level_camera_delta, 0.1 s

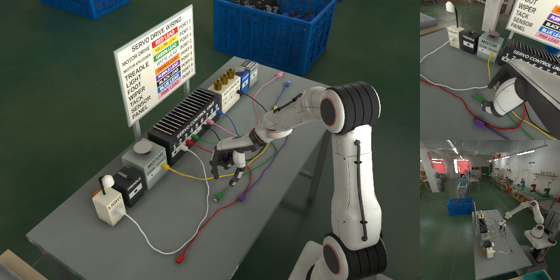R 40 1017 910, -17 94 -28, -84 1 54, 25, tips 21 34 176, 22 99 178, 9 62 105, -14 57 94, -30 56 85. Base. Camera 1095, -1 67 74, 100 1 0

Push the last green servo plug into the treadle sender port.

R502516501500498500499t500500500i500500500m500500500r500500500l500501500 B500500500
